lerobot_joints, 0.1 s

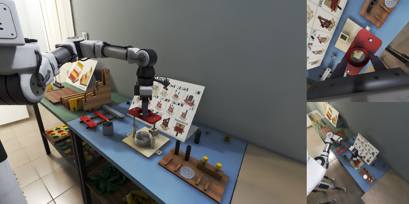R joints -33 101 86 126 -102 -87 -35, 567 -201 177, 0 0 -100, -85 -52 0, 65. Torso joints 639. Base. Camera 66 -458 456, 85 37 -38, 42 -91 6
{"j1.pos": -32.6, "j2.pos": 100.9, "j3.pos": 85.5, "j4.pos": 126.2, "j5.pos": -101.6, "j6.pos": -87.1, "j7.pos": -35.1, "grip.pos": 60, "t1.pos": 639.4, "forward.pos": 0.0, "left.pos": 0.0, "turn_left.pos": 0.0}

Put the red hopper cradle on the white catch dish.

{"j1.pos": -32.5, "j2.pos": 100.1, "j3.pos": 88.2, "j4.pos": 126.8, "j5.pos": -99.3, "j6.pos": -85.3, "j7.pos": -35.5, "grip.pos": 50, "t1.pos": 638.8, "forward.pos": 0.0, "left.pos": 0.0, "turn_left.pos": 0.0}
